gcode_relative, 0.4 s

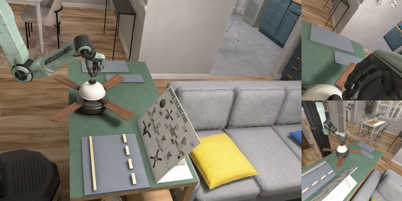R 508 -76 241, 6 0 -100, 69 72 4, 17, tips 21 39 148, 31 75 150, 8 75 150, -13 52 68. Base. Camera 172 -1248 1014, 43 68 -60, 89 -42 16

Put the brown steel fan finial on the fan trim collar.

G91 G1 X-5.6 Y-3.8 Z-8.3 A0.3 B2.2 C0.7 S2.8
